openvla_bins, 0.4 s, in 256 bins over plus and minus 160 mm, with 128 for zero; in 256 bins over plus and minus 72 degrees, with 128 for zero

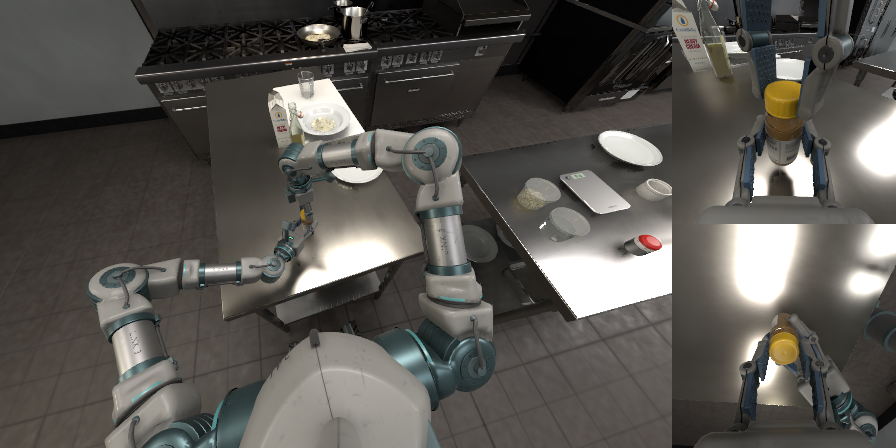R -99 -38 742, 1 55 84, 49 73 -48, 38. L -99 -9 790, 40 -64 65, 91 35 -22, 41. Base. Head -18 58. Camera 751, 0 -53 -85

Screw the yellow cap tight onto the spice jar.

128 128 128 128 127 129 143 128 128 128 128 128 128 79 128 128 128 128 128
